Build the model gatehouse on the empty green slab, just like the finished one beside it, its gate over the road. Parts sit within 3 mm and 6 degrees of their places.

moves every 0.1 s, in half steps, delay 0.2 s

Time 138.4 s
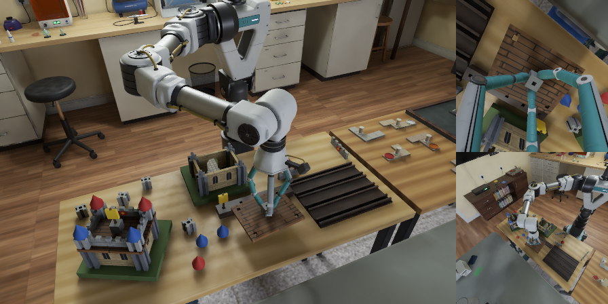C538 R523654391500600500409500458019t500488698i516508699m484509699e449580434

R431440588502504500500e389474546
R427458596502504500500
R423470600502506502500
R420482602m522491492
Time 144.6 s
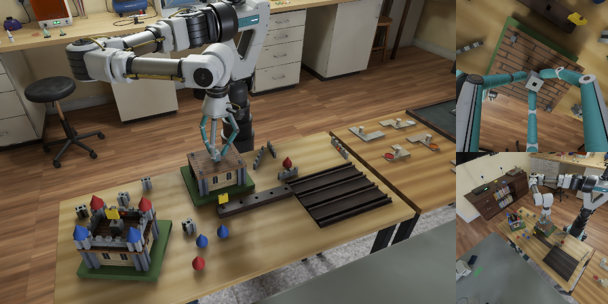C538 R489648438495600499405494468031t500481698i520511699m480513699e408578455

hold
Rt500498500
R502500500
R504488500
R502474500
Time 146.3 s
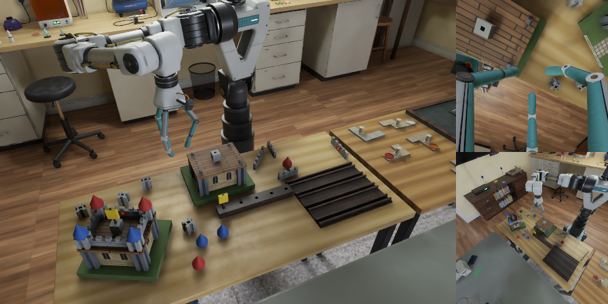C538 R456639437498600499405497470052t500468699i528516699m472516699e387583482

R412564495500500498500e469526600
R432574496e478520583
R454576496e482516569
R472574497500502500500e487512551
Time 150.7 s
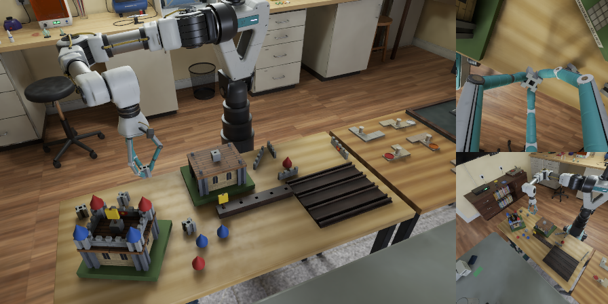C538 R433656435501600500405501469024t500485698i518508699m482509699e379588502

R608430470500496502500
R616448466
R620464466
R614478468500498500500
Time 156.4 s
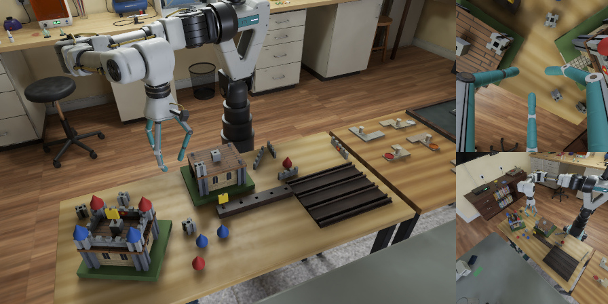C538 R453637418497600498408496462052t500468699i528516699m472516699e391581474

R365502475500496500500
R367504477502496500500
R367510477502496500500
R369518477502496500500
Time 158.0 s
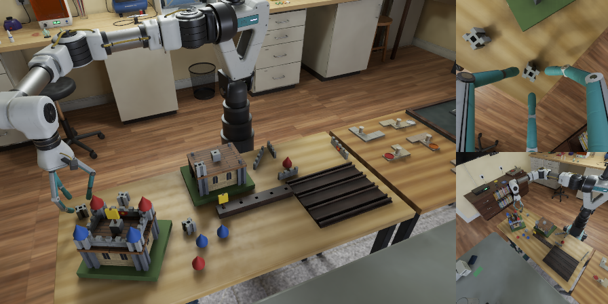C538 R387662407500600500411500455052t500468699i528516699m472516699e382583494

Re493540518
hold
R504506500t500503500i497499500m503498500
R504516500t500504499i494497499m505497499
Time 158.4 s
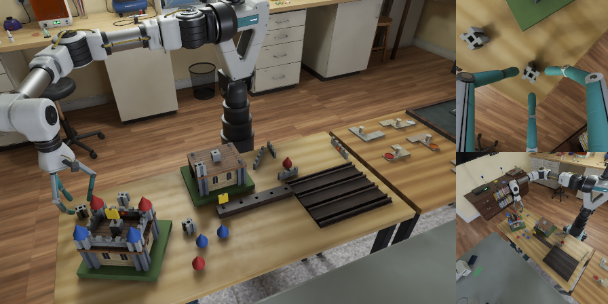C538 R387663407500600500411500455052t500468699i528516699m472516699e382584494

R502526502500500500500t500501500i499500500m500500501
R502534500t500501500i498499500m501500500
R502534498i501501501m500500501
R504528498
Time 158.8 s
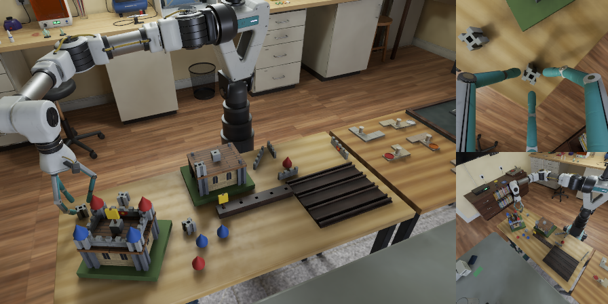C538 R388665407500600500411500455044t500471699i524514699m475514699e382587494

R504522500
hold
hold
R502502498
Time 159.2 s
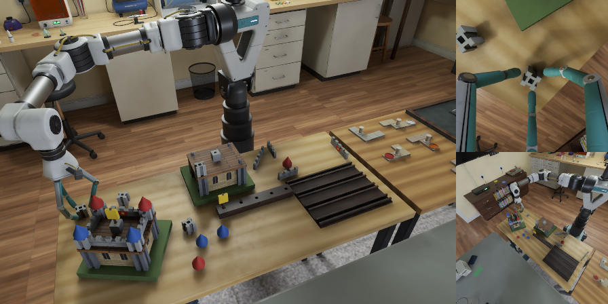C538 R388670407500600500411500455045t500471699i525515700m475514700e382587494

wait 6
R502500500
hold
hold
hold
Rt500504500i496497500m504498500
Ri495497500m505497500
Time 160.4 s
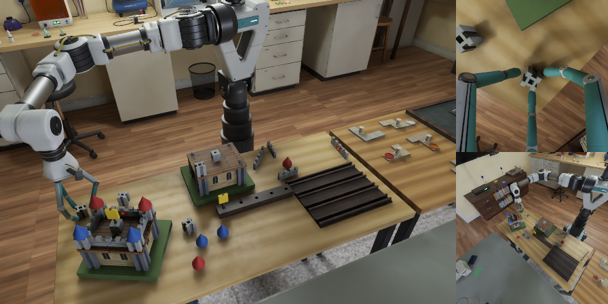C538 R387671407500600500411500455045t500471699i525515700m475514700e382587494

Rt500504500i495497500
Rt500504500i495497500m505497500
Rt500504500i495497500m505497500
Rt500504501i495497500m505497500
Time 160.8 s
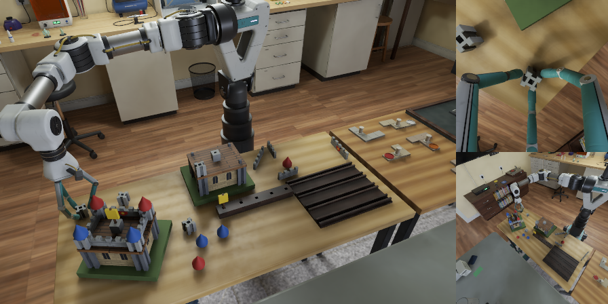C538 R387671407500600500411500455035t500476699i520512700m480511700e382587494

Rt500504500i499500499m500501499
Rt500501500i496499499m504499499
Rt500504498i490495497m510495497
Rt500508497i485491495m515491495
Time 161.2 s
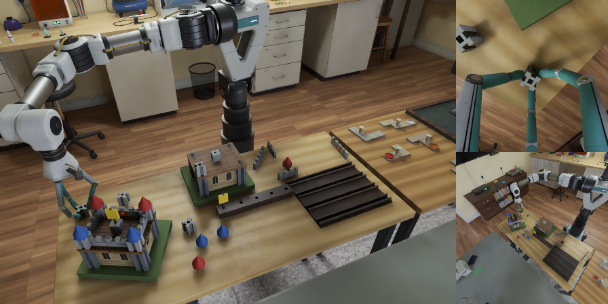C538 R387671407500600500411500455030t500480700i519511700m481511700e382587494

R504496498t500510496i483491494m517491494
R504482498
R504464500
R506446500
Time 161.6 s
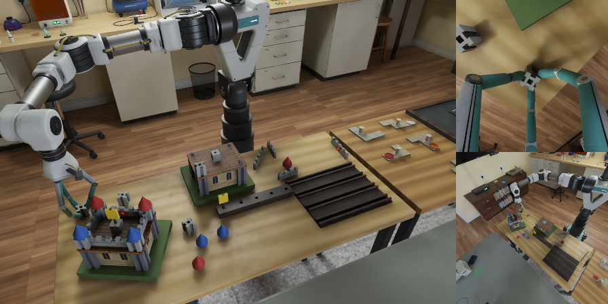C538 R387670407500600500411500455026t500482698i518508699m482508699e382587494

R512432503
R522418503
R538408506502502500500
R555402511
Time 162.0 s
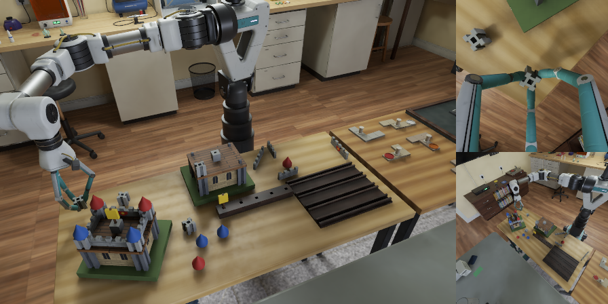C538 R388661407500600499411500455025t500483698i518508699m482508699e381586494

R577406514502504500500
R595416519
R609430522500504500500
R617444524
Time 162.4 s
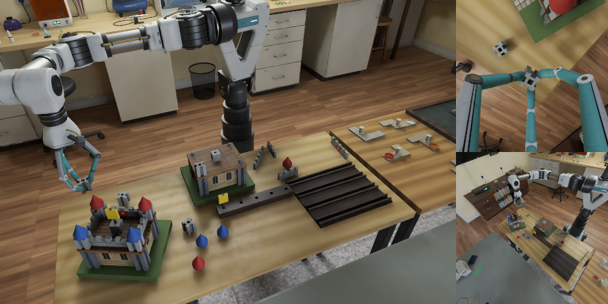C538 R398644409500600500410500457025t500483698i518508699m482508699e381585494

R623458525
R627470527502504500500
R631480525
R631488527502504500500
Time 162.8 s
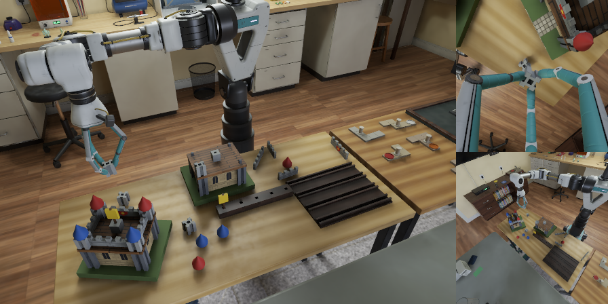C538 R418635414500600499409500458025t500483698i518508699m482508699e383583491

R633494527502504498500
R633498527500504498500
R633500527500504498500
R633502527
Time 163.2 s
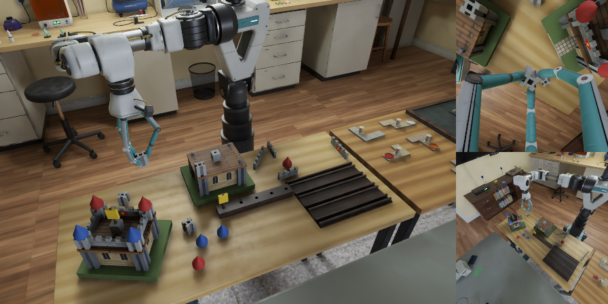C538 R440632418500600500408500460025t500483698i518508699m482508699e386582483

R631502527502504500500
R631502527
R631502527500504500500t500506499i483494495m517494495
R633502527
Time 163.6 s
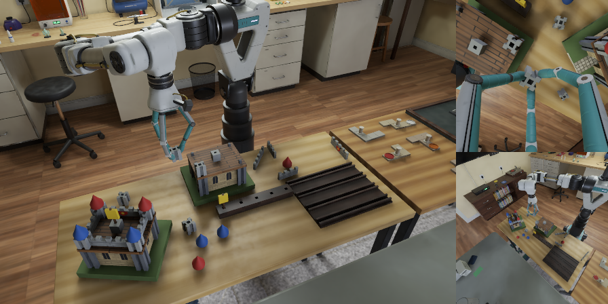C538 R463632423500600500407500462025t500483698i518508699m482508699e393581472

R631502525500504498500
R625502525e555462449
R615504522e550440459
R601508521500502500500
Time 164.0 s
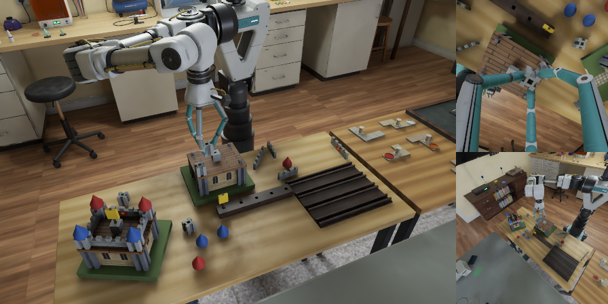C538 R485632428500600500407500464026t500482698i518508700m482508699e405581458

R585520519
R565532512
R546540508500502498500
R526542505
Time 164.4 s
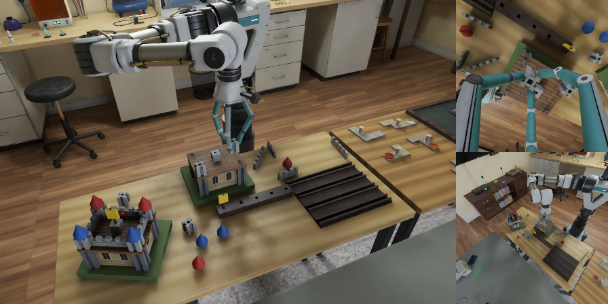C538 R502634432499600500406499465026t500482698i518508700m482508699e417573449

R512536503
R506524500
hold
hold
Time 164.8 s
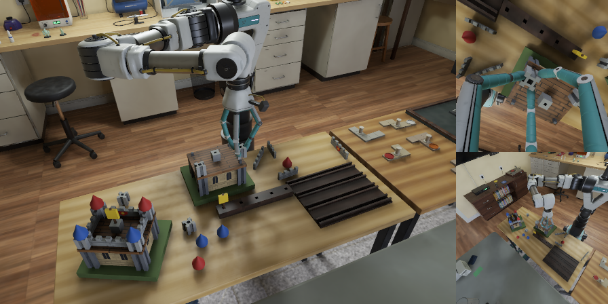C538 R506640433500600500406500466026t500482698i518508700m482508699e421574446

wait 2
R502506496500500502500
R500510496498500506500
R500512496
R502510498
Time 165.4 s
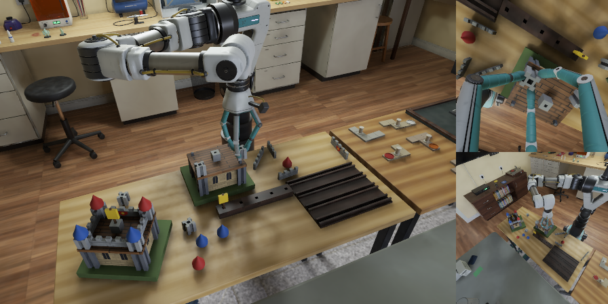C538 R506641433500600500406500466026t500482698i518508700m482508699e421574446

R502508498
R502508498
hold
R502506498
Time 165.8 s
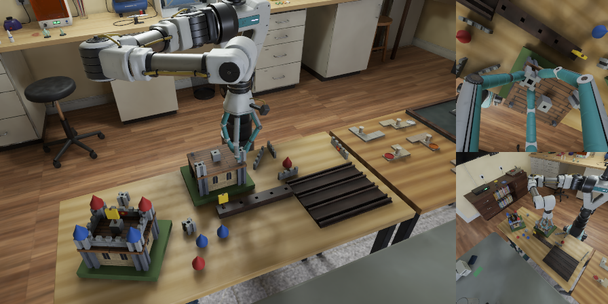C538 R506642432498600499406498466026t500482698i518508700m482508699e422574445

R502506498
R502508500i483494494m518495494
R504510500
R504510500
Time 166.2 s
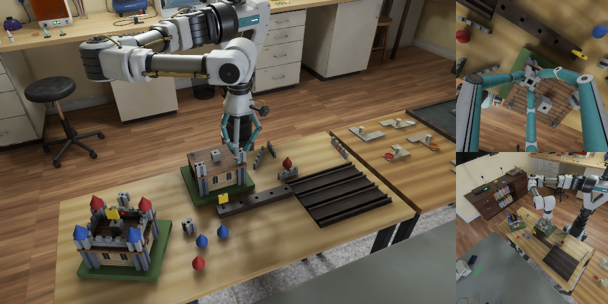C538 R505643432498600499406498466026t500482698i518508700m482508699e422575446

R504510498
R502512498
R502512498
R502510498
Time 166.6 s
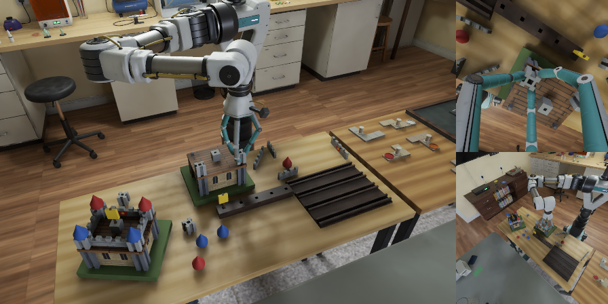C538 R506645432498600499406498466025t500482698i518508699m483509699e422575445

hold
R504506498
hold
Ri482495494m517494494
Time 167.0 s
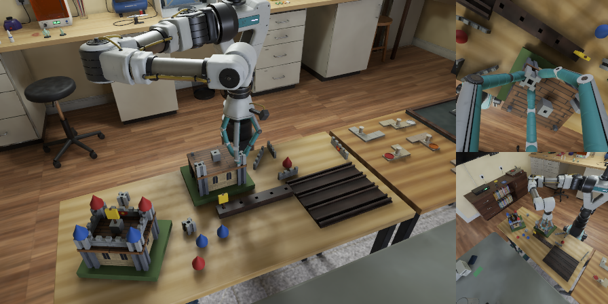C538 R505646432498600499406498466025t500482698i518508699m483509699e422576446

hold
hold
R502504500t500503499i491497497m509497497
Rt500499500i500499500m501500500
